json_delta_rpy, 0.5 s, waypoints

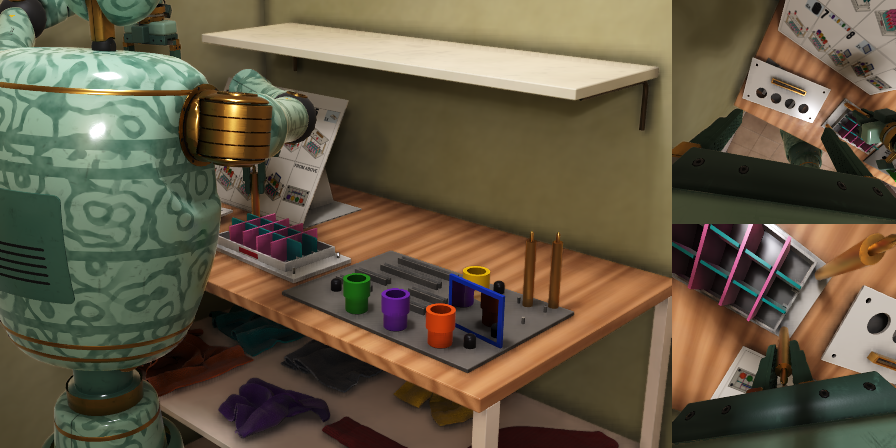R 562 51 102, -1 0 -100, -43 90 0, 17. L 575 313 320, 0 0 -100, 0 -100 0, 110. Base. Camera -1055 -1008 685, 83 44 -33, 47 -88 -1

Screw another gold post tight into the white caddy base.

{"right": {"position": {"x": -0.4, "y": 0.1, "z": -0.7}, "rotation": {"roll": -0.3, "pitch": -0.5, "yaw": -56.5}, "grip": 0.10}, "left": {"position": {"x": 0.3, "y": 0.1, "z": -0.1}}, "base": {"forward": -0.1, "left": -0.1, "turn_left": 0.0}}
